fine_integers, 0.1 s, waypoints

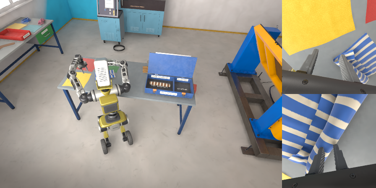R 491 -50 48, 0 1 -100, -83 -56 -1, 21. L 565 153 123, -9 -15 -98, 43 -90 10, 50. Base. Camera -1125 105 1386, 63 -27 -73, -37 -93 2
49145,-4996,4767,-27706,14613,24,2149,56539,15336,12268,29346,6513,-1817,4989,0,0,0

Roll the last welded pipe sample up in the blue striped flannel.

49126,-5010,4367,-27742,14621,33,2163,56581,15264,12187,29347,6513,-1828,4989,-1,-1,1
